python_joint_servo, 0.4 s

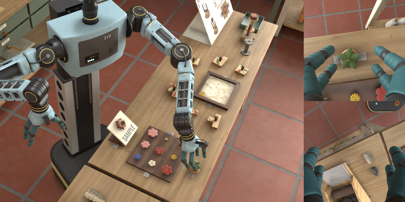R joints 35 87 -8 119 -79 114 122, 354 -386 327, 0 0 -100, 0 100 0, 112, tips 19 -66 131, 19 66 131, -19 66 131, -19 -66 131. L joints 82 15 -104 56 -113 61 -20, 670 137 86, 42 14 -90, 31 -95 0, 64, tips 19 40 131, 19 -40 131, -19 -40 131, -19 40 132. Torso joints 750. Base. Camera 1248 -692 1508, -50 46 -74, 61 79 8
right.servo_j([0.607, 1.523, -0.148, 2.077, -1.372, 1.989, 2.137])
right.gripper.move(0.112)
right.move_thumb(0.019, -0.066, 0.131)
right.move_index(0.019, 0.066, 0.131)
right.move_middle(-0.019, 0.066, 0.131)
right.move_ring(-0.019, -0.066, 0.131)
left.servo_j([1.432, 0.254, -1.813, 0.969, -1.978, 1.065, -0.349])
left.gripper.move(0.064)
left.move_thumb(0.019, 0.040, 0.131)
left.move_index(0.019, -0.040, 0.131)
left.move_middle(-0.019, -0.040, 0.131)
left.move_ring(-0.019, 0.040, 0.132)
torso.move(0.750)
base.move(0.000, 0.000, 0.000)

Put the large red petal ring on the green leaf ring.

right.servo_j([0.610, 1.518, -0.149, 2.077, -1.374, 1.993, 2.139])
left.servo_j([1.417, 0.100, -1.834, 1.030, -2.039, 1.151, -0.131])
left.move_index(0.019, -0.041, 0.131)
left.move_ring(-0.019, 0.041, 0.132)
